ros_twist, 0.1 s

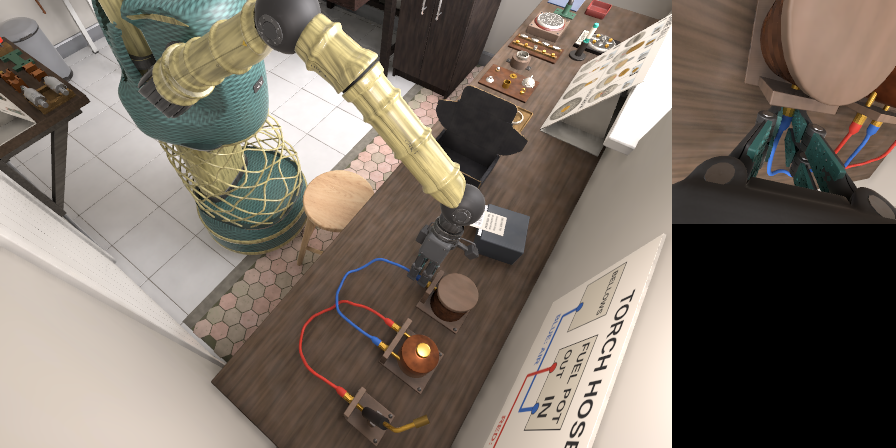R 862 -423 60, -11 -33 -94, -27 -90 35, 15. Base. Camera 805 -814 889, -20 47 -86, 93 37 -2

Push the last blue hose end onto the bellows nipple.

twist: {linear: {x: 0.000, y: 0.000, z: 0.000}, angular: {x: 0.00, y: 0.00, z: 0.00}}
gripper: {position: 0.030}
cmd_vel: {linear: {x: 0.000, y: 0.000}, angular: {z: 0.00}}
